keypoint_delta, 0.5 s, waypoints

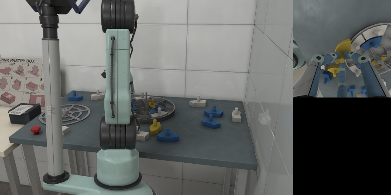R -117 479 1163, -1 100 0, 73 0 69, 9, tips 0 -14 146, 10 6 146, -11 6 146. Base. Camera 600, -1 37 93, 100 2 0

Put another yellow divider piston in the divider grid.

R575497577516499502485499499t500511494i485492491m515491491
